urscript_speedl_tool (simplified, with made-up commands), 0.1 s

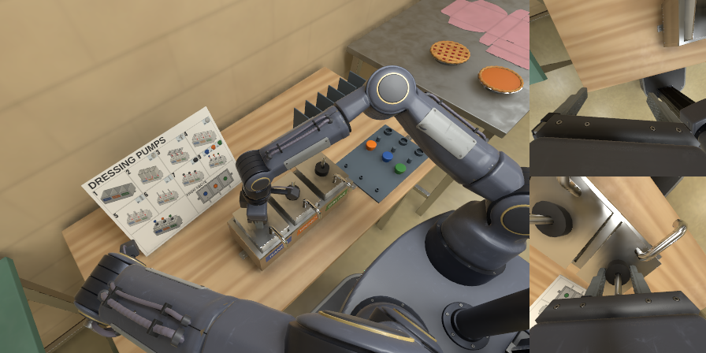R -48 746 361, -1 100 0, -4 0 -100, 43. L -207 603 89, 0 100 0, 94 0 34, 110. Base. Camera 906, -4 83 55, 100 5 0

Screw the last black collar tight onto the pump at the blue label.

right: speedl(in_tool([-0.002, 0.000, 0.004, 0.00, 0.00, 0.35]), a=5)
right: rq_move(186)
left: speedl(in_tool([0.000, 0.000, 0.000, 0.00, 0.00, 0.00]), a=5)
left: rq_move(1)
set_base([0.000, 0.000, 0.00])
